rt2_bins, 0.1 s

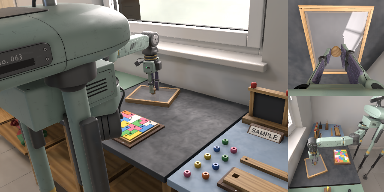R 795 354 50, 0 0 -100, 93 36 0, 28. Base. Camera -141 -576 590, 63 67 -40, 70 -71 -8

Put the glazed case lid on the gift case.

0 127 128 135 128 128 128 214 128 128 128
